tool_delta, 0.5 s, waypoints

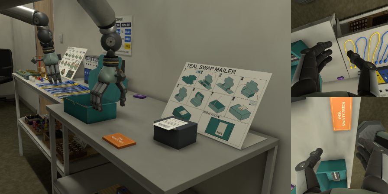R -125 247 928, -1 100 0, -77 -1 -64, 93, tips 0 -56 145, 23 55 146, 0 55 146, -23 54 147. L -481 233 1356, 15 98 12, -31 -7 95, 39, tips 0 29 145, 23 -28 147, 0 -27 146, -23 -27 147. Base. Camera 367, 1 22 97, 100 -4 0

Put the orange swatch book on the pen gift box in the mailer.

R586515552500499502501t500499500i500500501m500500501r500500500 L500499500500500500501t500500500i500500500m500500500r500500500 B500500500
